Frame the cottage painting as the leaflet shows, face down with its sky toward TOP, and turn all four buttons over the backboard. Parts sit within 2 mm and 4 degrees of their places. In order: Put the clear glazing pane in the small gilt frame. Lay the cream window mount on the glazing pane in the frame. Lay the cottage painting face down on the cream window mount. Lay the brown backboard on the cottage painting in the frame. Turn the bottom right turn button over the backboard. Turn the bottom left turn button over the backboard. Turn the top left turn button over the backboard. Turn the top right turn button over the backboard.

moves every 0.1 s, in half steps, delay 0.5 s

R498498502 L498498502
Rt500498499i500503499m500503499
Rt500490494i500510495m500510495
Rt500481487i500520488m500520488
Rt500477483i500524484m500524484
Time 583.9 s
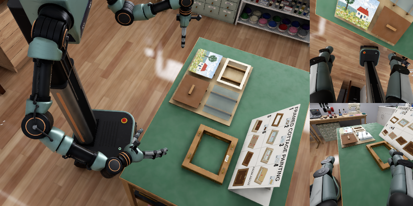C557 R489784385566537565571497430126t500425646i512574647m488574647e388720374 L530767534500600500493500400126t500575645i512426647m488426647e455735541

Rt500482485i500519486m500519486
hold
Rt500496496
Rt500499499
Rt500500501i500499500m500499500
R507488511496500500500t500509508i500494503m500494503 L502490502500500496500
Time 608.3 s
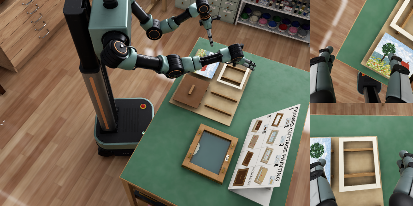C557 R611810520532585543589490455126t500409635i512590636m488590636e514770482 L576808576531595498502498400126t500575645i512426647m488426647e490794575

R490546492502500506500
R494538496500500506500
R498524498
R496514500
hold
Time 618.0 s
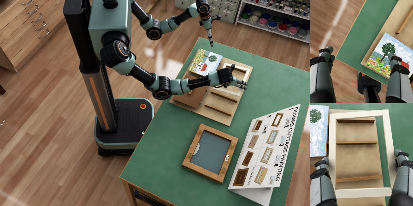C557 R596815489535581547588488455126t500417641i512581642m488584640e500789462 L576808576531595498502498400126t500575645i512426647m488426647e490794575

R462490402
R464496404498500500500
R466502404496500502500
R464506404496500506500
R464506404498500508500
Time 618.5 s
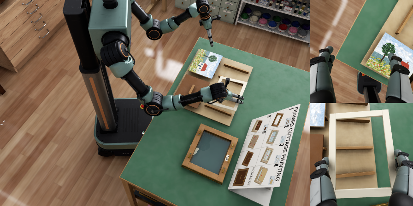C557 R587812462539581544588483455126t500417641i512581642m488584640e490792440 L576808576531595498502498400126t500575645i512426647m488426647e490794575

R464508404498500506500
R464508402498500506500
R464508404498500506500
R464508404496500506500
R466508406496500506500
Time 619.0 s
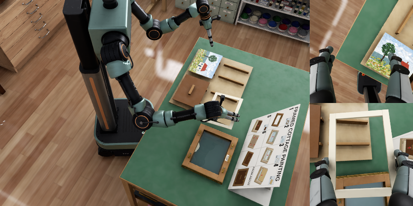C557 R577813436537583542588483456126t500417641i512581642m488584640e479785417 L576808576531595498502498400126t500575645i512426647m488426647e490794575

R464508406496500508500
R466508412
R472512426498502506500
R480526450500502510500
R490538476504500512500
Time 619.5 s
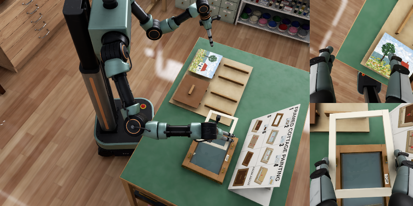C557 R567816409532586540589488456126t500417641i512581642m488584640e471774402 L576808576531595498502498400126t500575645i512426647m488426647e490794575

R498536494506500510500
R498526502504500508500
R498512502
R496502502
hold
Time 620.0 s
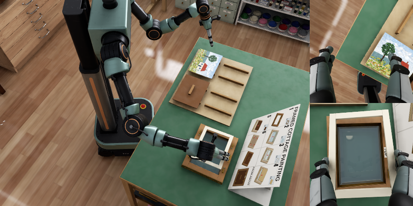C557 R560821390525588540589494455126t500417641i512581642m488584640e471768398 L576808576531595498502498400126t500575645i512426647m488426647e490794575

hold
hold
hold
hold
hold
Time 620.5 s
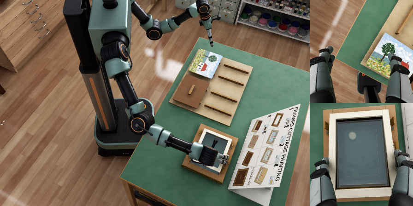C557 R560827389521588542590500455126t500417641i512581642m488584640e477771402 L576808576531595499502498400126t500575645i512426647m488426647e490794575

hold
R498496504
hold
R498496504
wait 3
R496498498498500498500
R496500494496500496500
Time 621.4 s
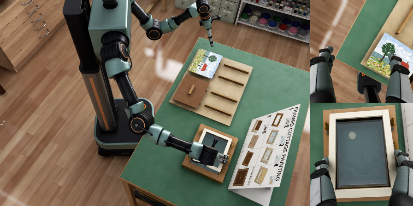C557 R560826390521588542589500455126t500417641i512581642m488584640e477771402 L576808576531595498502498400126t500575645i512426647m488426647e490794575

R494502492496500494500
R496502494496500494500
R496500498494500498500
R498500502492500502500t500507503i500493503m500496502
R494498504
R492498508498500502500
R492498506496500504500
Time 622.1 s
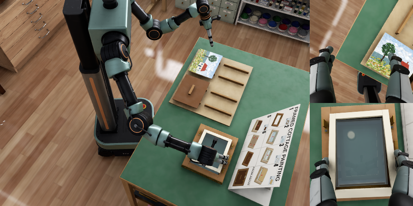C557 R560827388523588540589497455126t500417641i512581642m488584640e475771401 L576808576531595498502498400126t500575645i512426647m488426647e490794575

R498498506494500508500
R504496510490500512500
R506494514488500512500
R504494514492500508500
R502496512
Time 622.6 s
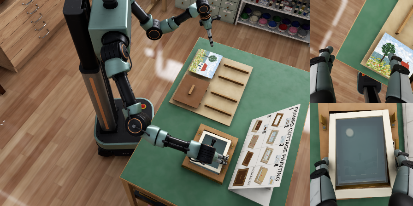C557 R559828388523590536589495456126t500417640i512581642m488584640e473771401 L576808576531595498502498400126t500575645i512426647m488426647e490794575

R500498508
R500498506
hold
hold
hold
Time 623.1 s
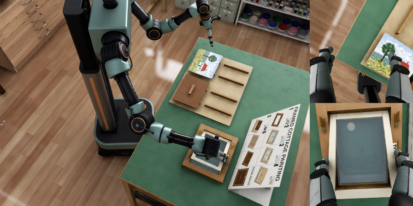C557 R560828390515594529589500455126t500417641i512581642m488585640e478773404 L577808576531595498502498400126t500575645i512426647m488426647e490794575

Rt500504502i500495502m500497502
Rt500501501i500498501m500499501
Rt500499499i500501499m500501499
Rt500498498i500503498m500502498
R498498502498500500500t500497497i500504497m500503497
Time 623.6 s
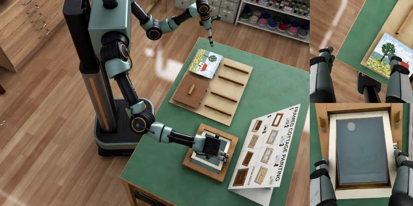C557 R561828391515594530590500455126t500416640i512581642m488585640e478773404 L576808576531595498502498400126t500575645i512426647m488426647e490794575

Rt500495496i500507495m500505496
Rt500495497m500503498
hold
Rt500498499
hold
R496492502
R496472502
R498452504498500498500
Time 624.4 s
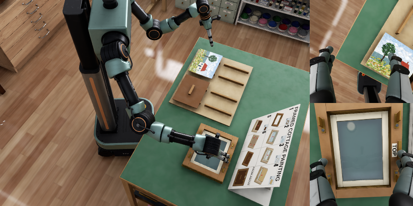C557 R561828391515595529590500455126t500411636i512588638m488590636e478773404 L576808576531595498502498400126t500575645i512426647m488426647e490794575

R498434508492500494500
R494428514488500490500
R494438514490500492500
R496454512492500494500
R498476508496500496500
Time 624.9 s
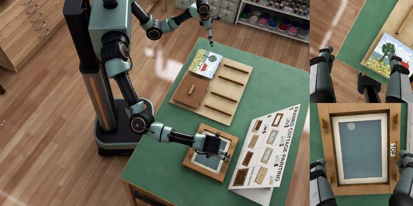C557 R561825391515595529590499455126t500409635i512589637m488590636e478772404 L576808576531595498502498400126t500575645i512426647m488426647e490794575

hold
hold
hold
hold
hold
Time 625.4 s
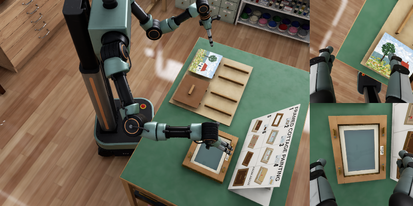C557 R560810394521596520589490456126t500409635i512589637m488590636e471767397 L576808576531595498502498400126t500575645i512426647m488426647e490794575

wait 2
Lt500505497i500495497m500495497
Lt500515491i500485492m500485492
Lt500522484i500477486m500477486
Lt500522483i500477485m500477485
Lt500513488
Lt500506494
hold
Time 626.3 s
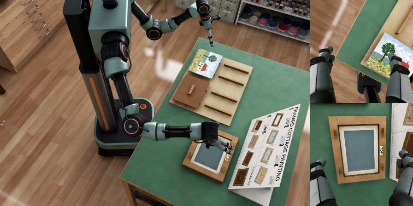C557 R560810393521596520589490456126t500409635i512589637m488590636e471767397 L576808576531595498502498400126t500576645i512425646m488425646e490794575

hold
L496502512500508498500t500495505i500505503m500505503
L496508522502518496500
L496512530504526494500t500494505i500504503m500504503
L496512534504530492500i500502501m500502501
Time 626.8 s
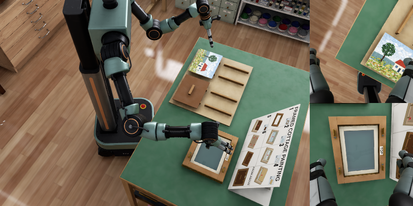C557 R560810393521596520589490456126t500409635i512589637m488590636e471767397 L576808576531595498502498400126t500601626i512398630m488398630e490794575

L496514538502534492500t500495504i500504502m500504502
L496514538502536492500
L492512538504536492500t500497503i500504502m500504502
L490508536504536490500t500499501i500501500m500501500
L490506536504536490500t500487507i500510505m500510505
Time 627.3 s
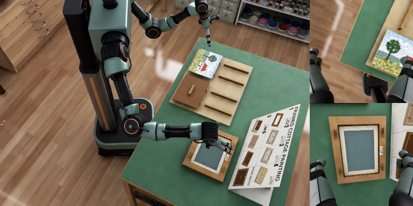C557 R560810394521596520589490456126t500409635i512589637m488590636e471767397 L576810580534594496488500401126t500596631i512403632m488403632e488795580

L488506534504534490500t500499500i500502501m500502501
L486502534504536490500t500494504i500505503m500505503
L484500532504536490500t500506497i500498499m500498499
L484496530504534488500i500498499m500498499
L482494528504534488500
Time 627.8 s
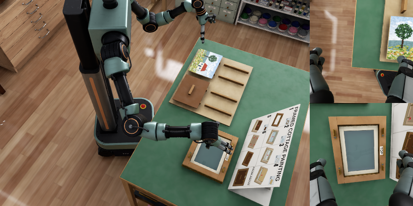C557 R560810393521596520589490456126t500409635i512589637m488590636e471767397 L575814589538592487456505410126t500591635i512408635m488408635e483797595

L480494528504536488500
L480492528504536488500
L478490526504536488500
L478486522504534488500
L480486518502530490500
